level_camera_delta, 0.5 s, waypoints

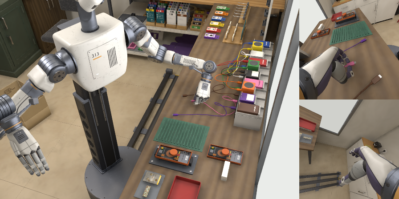R -456 865 685, 0 100 0, 67 0 -74, 96, tips 15 -12 123, 21 106 124, 4 106 125, -13 107 122, -28 104 102. L 181 1222 1334, -34 94 4, 11 0 99, 3, tips 17 -34 106, 18 -58 108, 7 -45 63, -10 -43 56, -22 -42 51. Base. Camera 1237, -4 66 75, 100 6 0

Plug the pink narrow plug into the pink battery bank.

R500500500t500500500 L523429514500444500497t501498499i501504498m500501502r500500501l500501501 B500500500
